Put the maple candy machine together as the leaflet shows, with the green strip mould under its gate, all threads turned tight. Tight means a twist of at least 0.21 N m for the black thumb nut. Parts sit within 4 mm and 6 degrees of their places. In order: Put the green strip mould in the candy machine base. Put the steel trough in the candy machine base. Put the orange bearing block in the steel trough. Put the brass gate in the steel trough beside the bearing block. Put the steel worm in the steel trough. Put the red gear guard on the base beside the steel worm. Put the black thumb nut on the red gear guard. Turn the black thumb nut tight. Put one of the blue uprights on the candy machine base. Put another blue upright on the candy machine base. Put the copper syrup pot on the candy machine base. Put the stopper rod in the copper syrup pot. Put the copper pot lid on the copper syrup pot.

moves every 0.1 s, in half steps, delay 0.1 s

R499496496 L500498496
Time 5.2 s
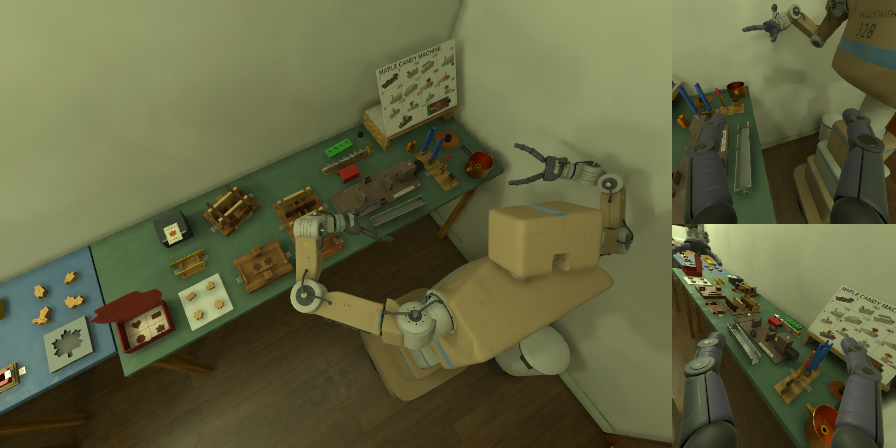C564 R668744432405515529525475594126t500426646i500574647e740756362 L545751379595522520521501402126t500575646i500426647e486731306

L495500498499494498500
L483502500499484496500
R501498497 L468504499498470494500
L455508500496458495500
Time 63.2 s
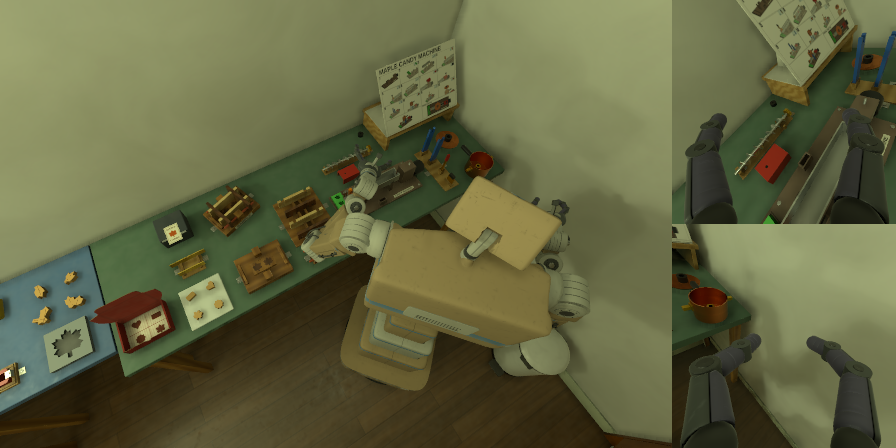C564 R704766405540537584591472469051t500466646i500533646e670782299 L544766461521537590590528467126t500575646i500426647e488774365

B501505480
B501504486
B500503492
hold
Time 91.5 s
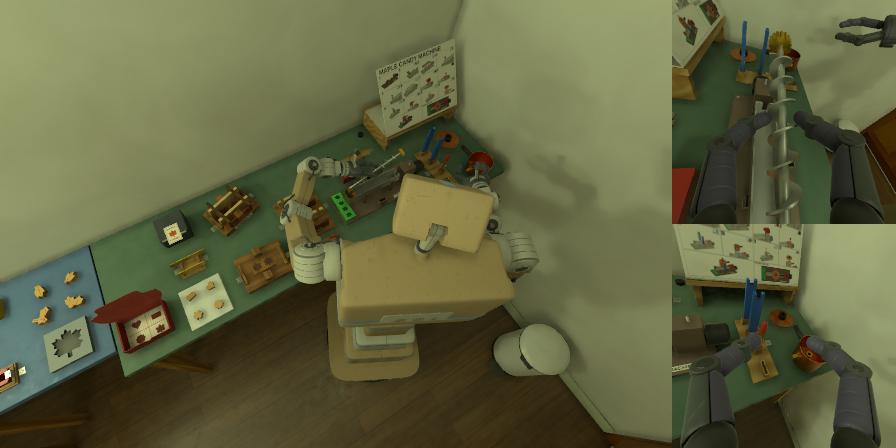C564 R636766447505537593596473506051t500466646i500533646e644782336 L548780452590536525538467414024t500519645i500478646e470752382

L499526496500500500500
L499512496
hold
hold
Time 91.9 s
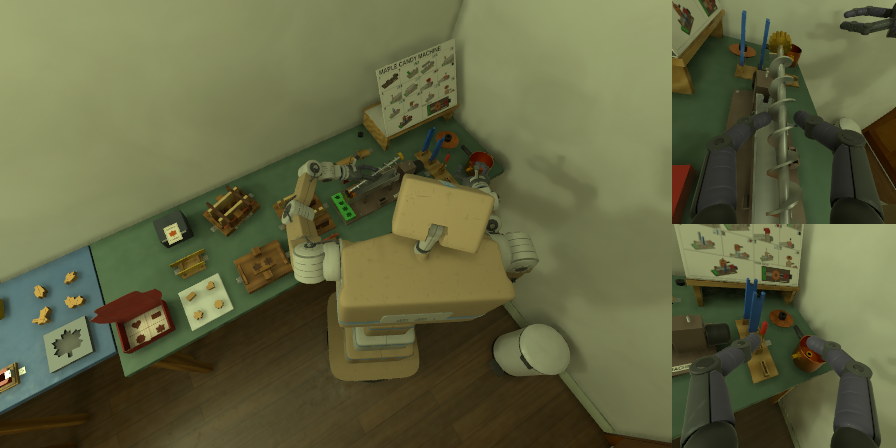C564 R636766446505537593596473506051t500466646i500533646e644782336 L548786452590536525538467413024t500519645i500478646e472753382

hold
hold
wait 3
R485500501499490492500t500492500i500508500 L501498497
R470502505498478484500 L504502499
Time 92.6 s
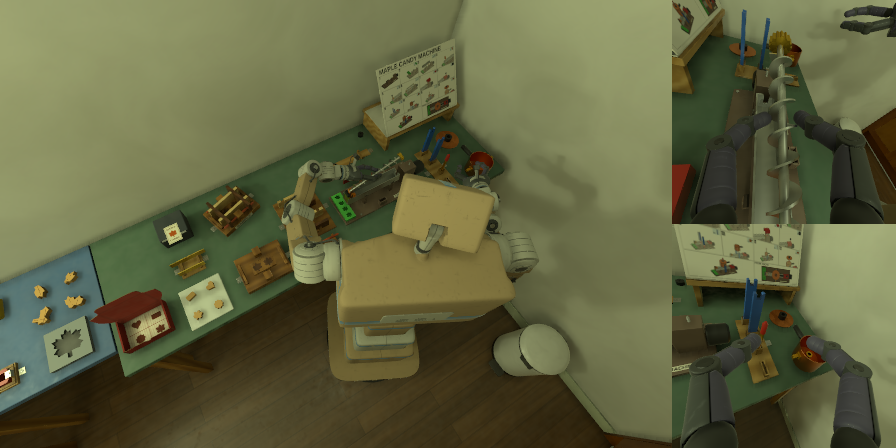C564 R636766446505537593596473506051t500466646i500533646e644782336 L548786452590536525538467414024t500519645i500478646e472753382

R451508512498462473500t500493500 L506510498
R435512516496448465500 L503516497
R421518517493438458500i500502500 L499522498498500501500
R415520517493436452500 L497526499
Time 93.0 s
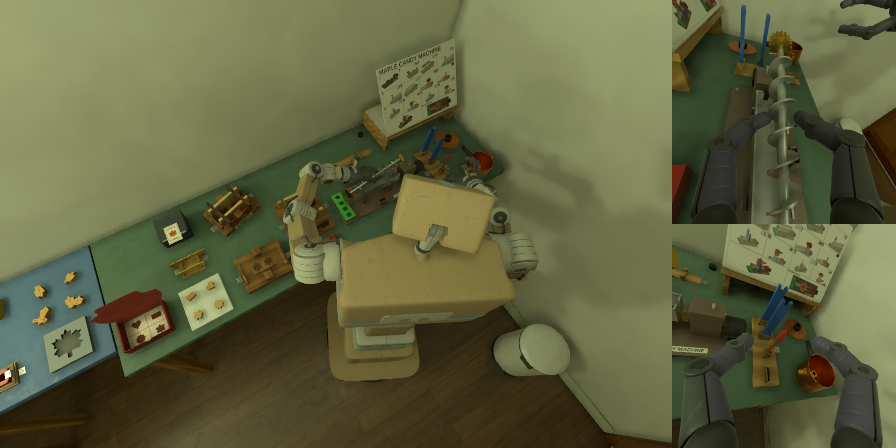C564 R626768449489538592585456529066t500458646i500541646e658776342 L549789452590536525538467413024t500519645i500478646e473753383

R409520519492432450500 L499530496
R409518519492432450500 L498532494
R417516518493440453500 L499526496
R425512517495446459500 L499516496
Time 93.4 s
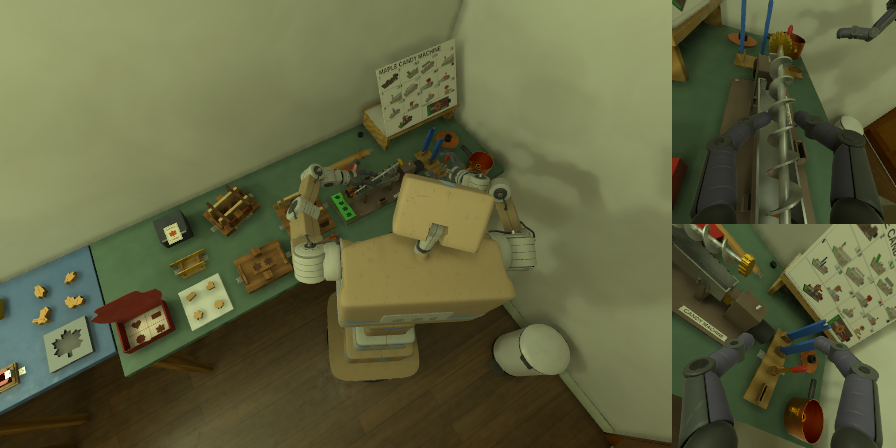C564 R606773454463553576538433564067t500458646i500542646e664765363 L549797453590537525538466414024t500519645i500478646e476751384

R427510517496448461500 L500506494
R425508515496448461500e458442588
R424506514497448463500e462424587
R428506512495450463500e459410584
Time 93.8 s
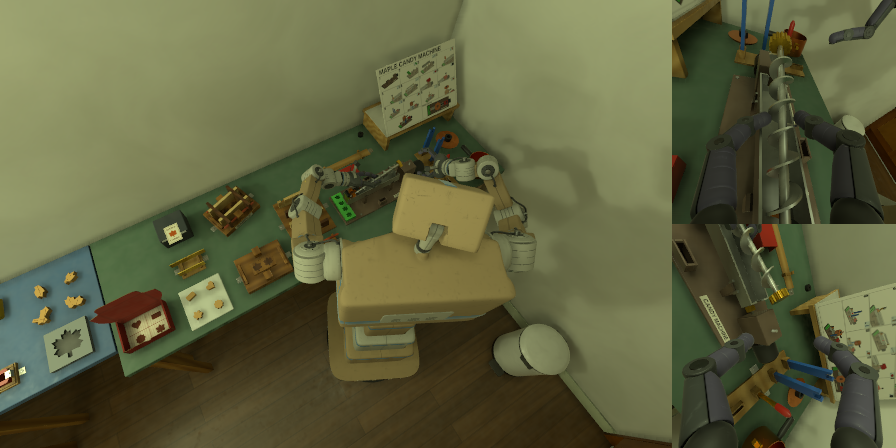C564 R590777458455567559492431572067t500458646i500542646e657755381 L549799453590537525538466414024t500519645i500478646e478750385

R446502510495462470500e459418569
R463498505496474478500e466436547
R483498500496488491500
Lt500471485i500545472
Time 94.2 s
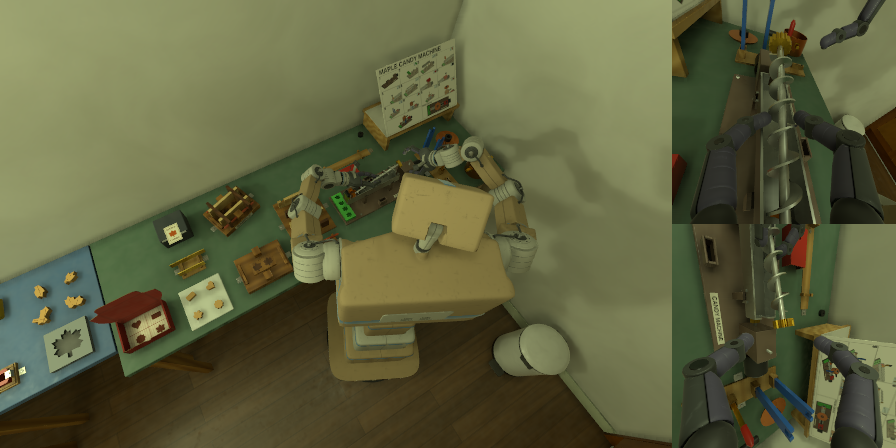C564 R580778460456577546461438568067t500458646i500542646e650740394 L548799453590537525538466414024t500519645i500478646e478751385

hold
R501496497500500500500
hold
hold
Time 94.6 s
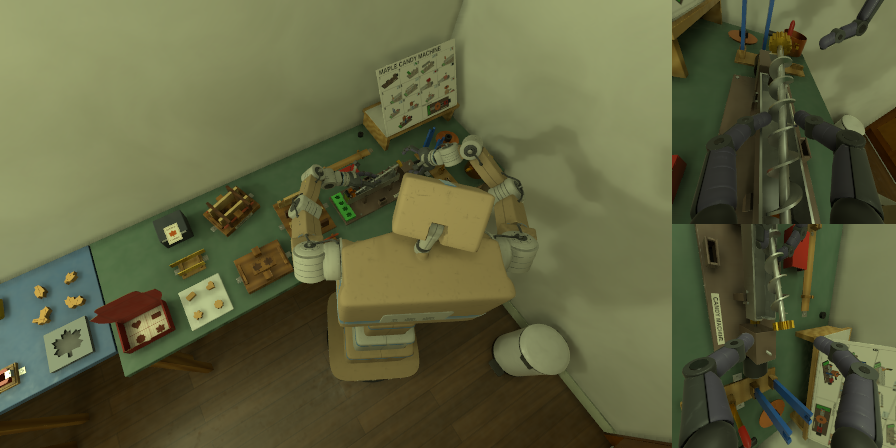C564 R580778460456578545461438568067t500458646i500542646e650739395 L549799453590537525538466414024t500519645i500478646e478750385

hold
R497496497 L499494492
hold
R497498499 L499494492
hold
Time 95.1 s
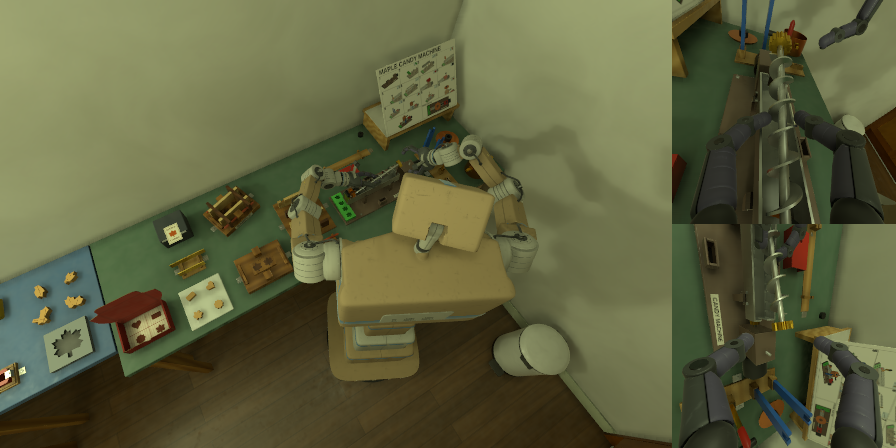C564 R580778460456578545461438568067t500458646i500542646e649738396 L548799453590537525538466414024t500519645i500478646e477751385

hold
hold
R491510505t500505500i500495500
R484526515
R480538520t500505500i500495500 L500494494
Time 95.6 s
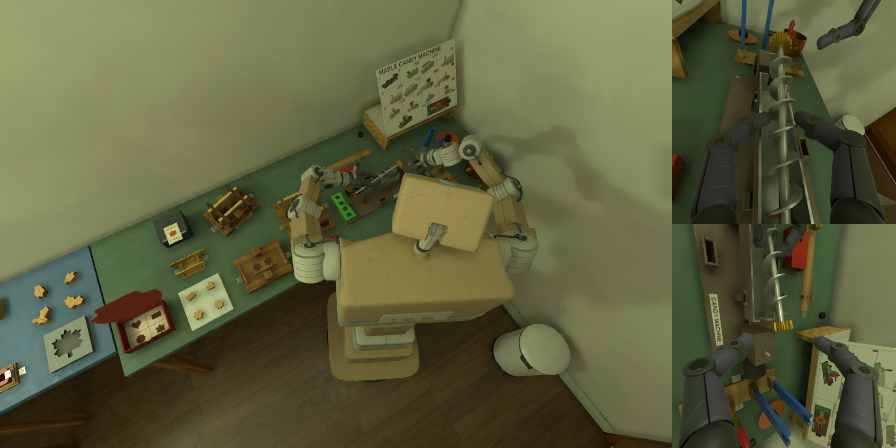C564 R579779461456578545461438568066t500459646i500541646e648739396 L548799452590537525538466414024t500519645i500478646e477751385

R478540521t500505500i500495500
R481534518t500505500i500495500
R487522511502500499500t500505500i500495500
R493510505t500505500i500495500
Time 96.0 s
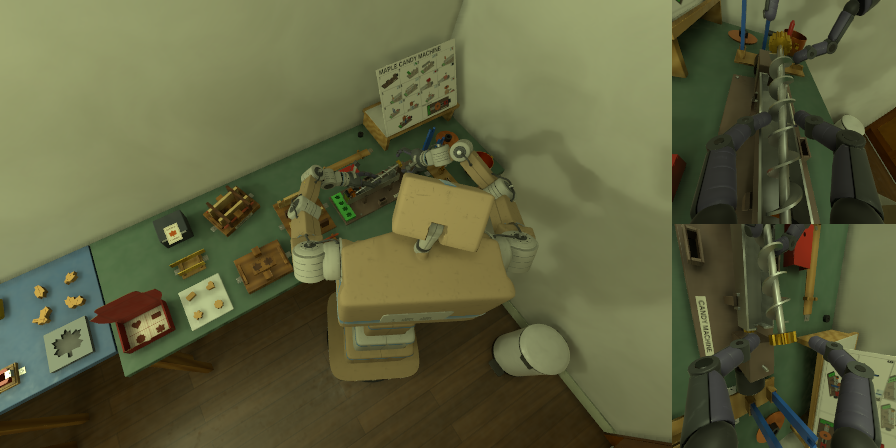C564 R575788466456578545461439569053t500465646i500535647e643741396 L548799452590537525538466414024t500519645i500478646e477751385

Rt500505500i500495500
Rt500505500i500495500
Rt500505500i500495500
Rt500505500i500495500
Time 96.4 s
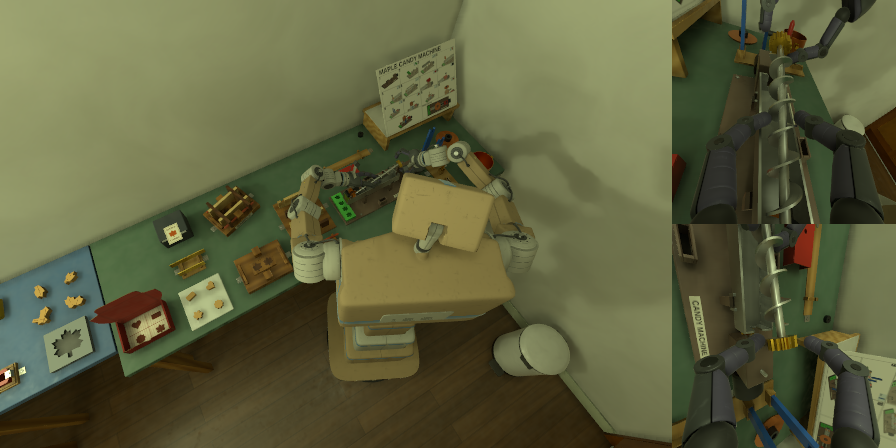C564 R574790467456578545460438568042t500471646i500530647e642742396 L548799452590537525538466414024t500519645i500478646e477751384

Rt500505500i500495500
Rt500505500i500495500
Rt500500499i500495500
Rt500499500i500495500
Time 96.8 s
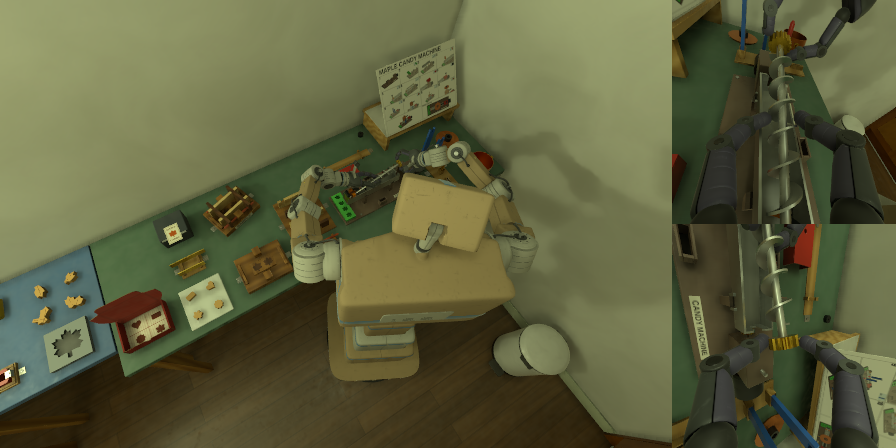C564 R574790467456578545461438568032t500476646i500525647e642742396 L548799453590537525538466414024t500519645i500478646e477751385

Rt500508497i500491497
Rt500522492i500475489
Rt500533485i500461478
Rt500534483i500458474
Ri500457474
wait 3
R499494496
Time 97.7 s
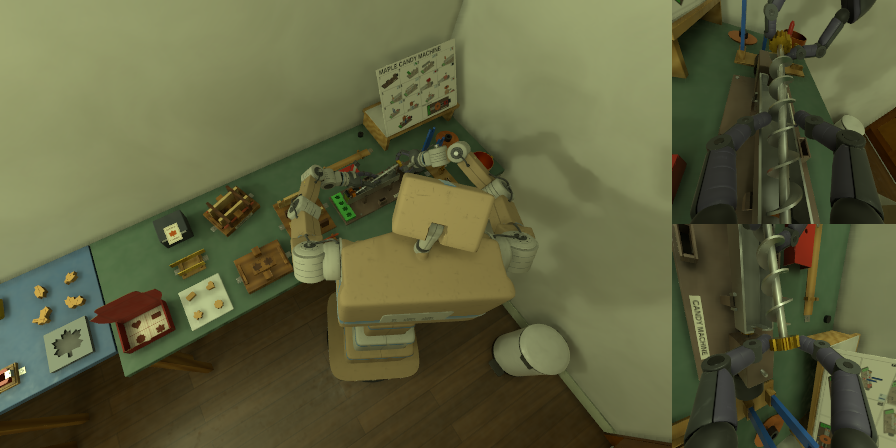C564 R574790467456578545460439568025t500480645i500521646e642741396 L548798452590537525538466414024t500519645i500478646e477751385

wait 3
Lt500484494i500526490
Lt500501500i500501500
Lt500502500i500498500
Lt500504500i500496500
Lt500511500i500490500
Lt500513500i500489500
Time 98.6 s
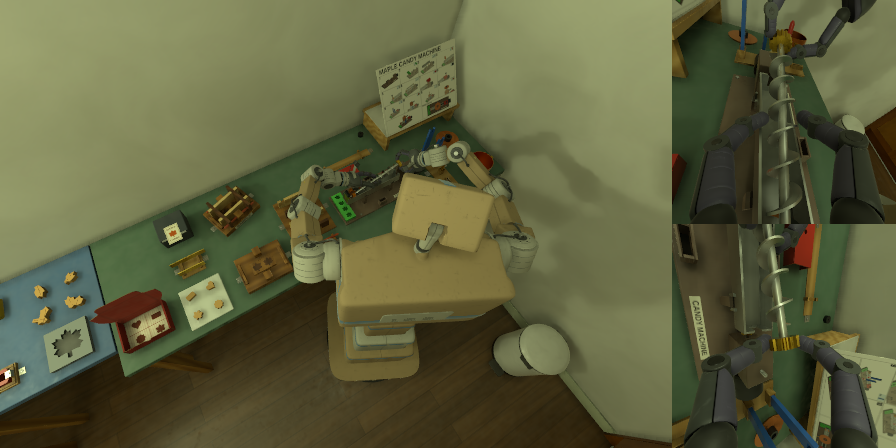C564 R574789467456578545460438568025t500480645i500521646e642741396 L548799452590537525538466414032t500523645i500475646e477751384

Lt500509500i500493500
hold
L498490494
L493484494
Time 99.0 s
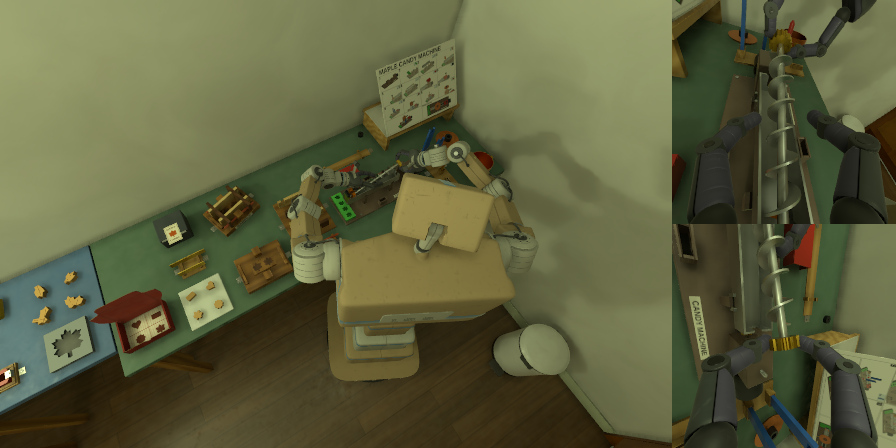C564 R574789467456578545460438568025t500480645i500521646e642741396 L548798452590537525538466414051t500534645i500467646e477751385

R504504499 L486478492
R507522502 L480472493
R511536502 L473462495
R511544502 L466454496
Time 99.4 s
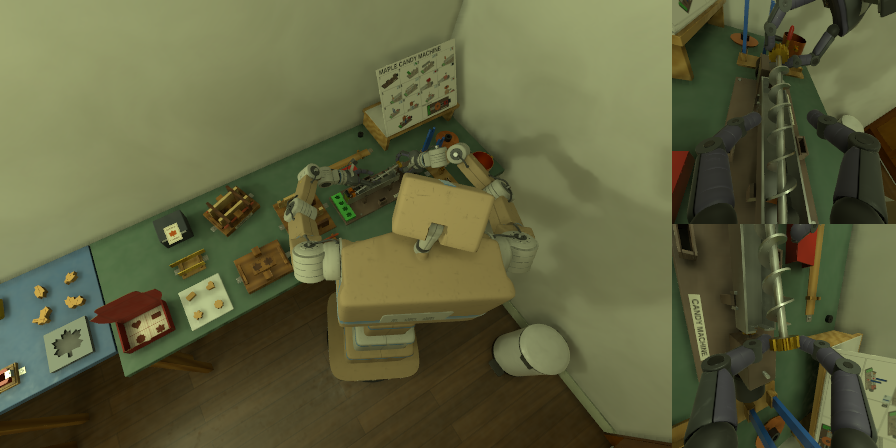C564 R574792467456578545460438568025t500480645i500521646e642742396 L546795452589537525538466414051t500534645i500467646e474752383

R511542500 L466454496
R506536498 L473460495
R503534497 L483472494
R501530497 L492486495
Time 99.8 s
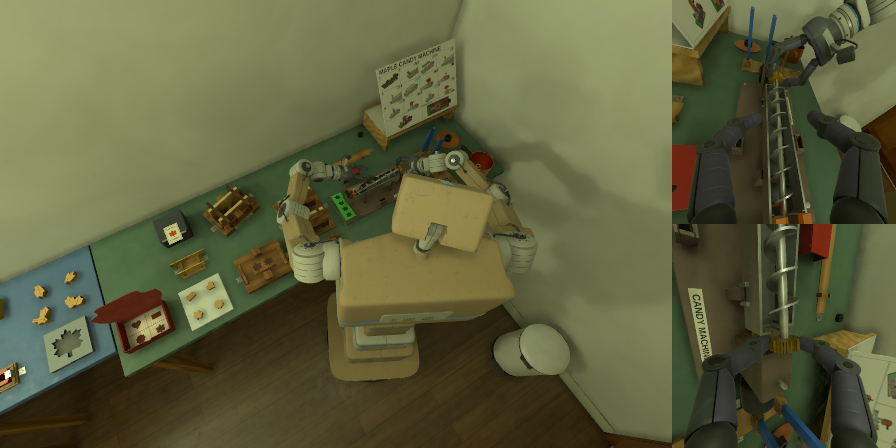C564 R576802468456578545461438568024t500480645i500521646e642746394 L539786453589537525538466414051t500534645i500467646e468751382

R500528496
R500520496
R500512496 L502496495
hold
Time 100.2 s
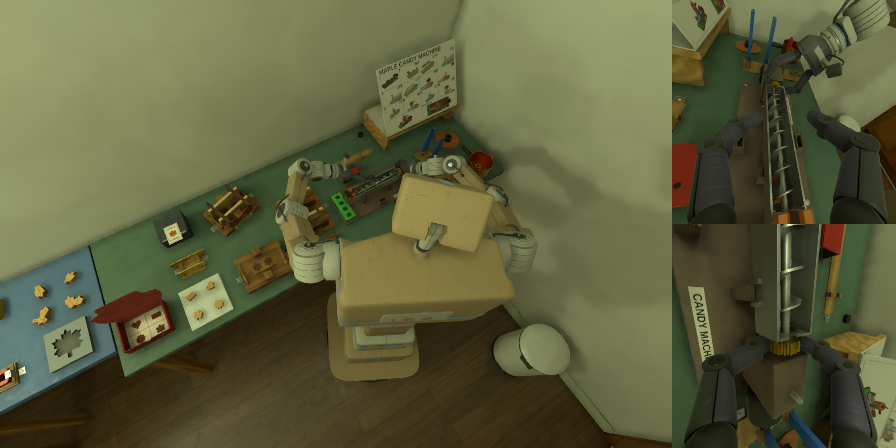C564 R576807468456578545461438569024t500480645i500521646e641748393 L538786452590537525538466414051t500534645i500467646e467751382

Rt500530485
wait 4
R500496496 L501496497
hold
hold
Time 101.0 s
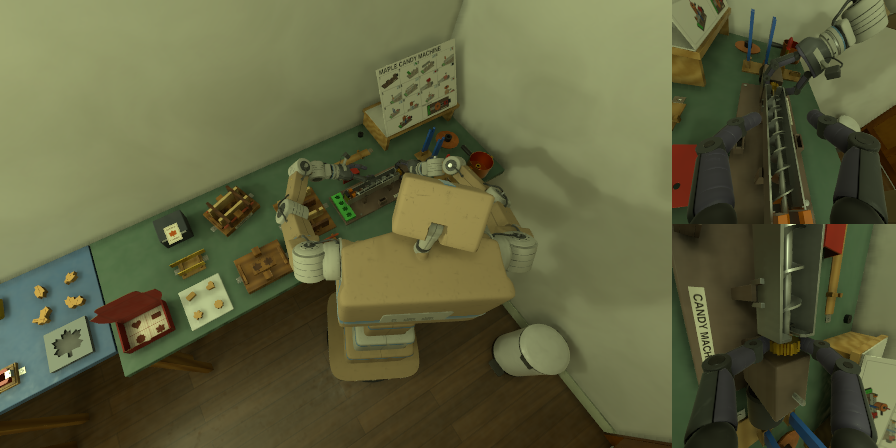C564 R576808468456578545461438568024t500481645i500521646e641749392 L538786452590537525538466414051t500534645i500467646e467751382

L502498495
hold
Rt500523490i500465482 L498496494
Rt500508497i500487496 L484492491503492503500
R502494495t500499500i500501500 L467486485507484506500
